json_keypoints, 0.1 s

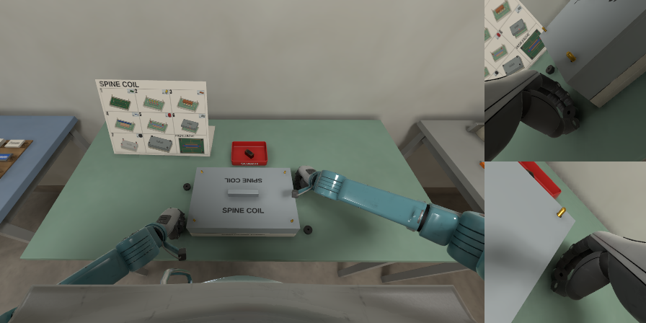R 466 -220 18, 0 0 -100, 100 0 0, 20, tips 15 28 124, 24 64 126, 7 63 125. L 305 211 18, 0 0 -100, -100 1 0, 20, tips 15 -30 124, 24 -65 125, 7 -65 125. Base. Head 0 53. Camera 101 0 668, 60 0 -80, 0 -100 0
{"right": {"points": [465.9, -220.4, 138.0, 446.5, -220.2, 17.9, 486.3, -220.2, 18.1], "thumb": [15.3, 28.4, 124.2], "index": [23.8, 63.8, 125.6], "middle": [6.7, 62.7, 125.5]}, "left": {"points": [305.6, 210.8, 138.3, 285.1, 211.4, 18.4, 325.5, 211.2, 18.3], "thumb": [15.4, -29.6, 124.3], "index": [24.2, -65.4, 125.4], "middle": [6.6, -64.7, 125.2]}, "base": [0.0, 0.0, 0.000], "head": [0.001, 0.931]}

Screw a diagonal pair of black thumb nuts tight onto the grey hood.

{"right": {"points": [465.9, -220.4, 141.0, 454.0, -220.2, 20.9, 478.8, -220.2, 21.0], "thumb": [16.0, 42.6, 120.6], "index": [22.8, 55.8, 123.6], "middle": [5.7, 54.7, 122.5]}, "left": {"points": [305.6, 210.9, 141.3, 292.7, 211.4, 21.4, 318.0, 211.2, 21.3], "thumb": [16.1, -38.2, 122.3], "index": [22.9, -61.3, 123.6], "middle": [6.5, -59.4, 123.3]}, "base": [0.0, -0.1, 0.000]}
